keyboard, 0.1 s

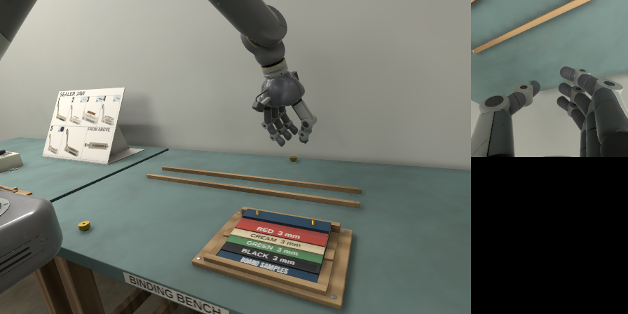R 147 185 724, 29 93 23, -63 0 78, 31, tips 0 -28 176, 30 26 178, 0 26 178, -30 26 178. Base. Camera 302, -3 31 95, 100 8 0

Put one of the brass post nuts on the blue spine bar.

> d2 f4 w14 k3 q3 j2
